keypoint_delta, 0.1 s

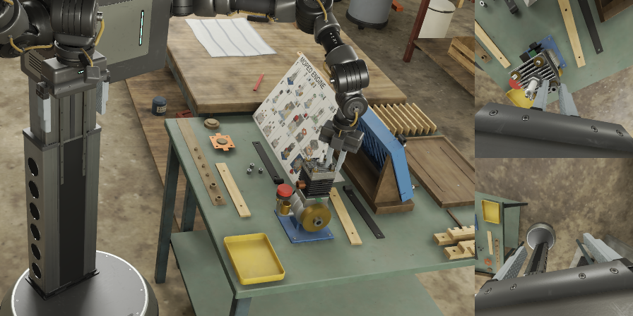R -209 696 1076, 0 100 0, -71 0 -70, 110. L 429 1039 1523, 0 100 0, 90 0 -43, 21. Base. Camera 2086, 9 57 82, 99 -15 0

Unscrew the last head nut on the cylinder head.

R500500500 L500500501479500506519500493 B500500500
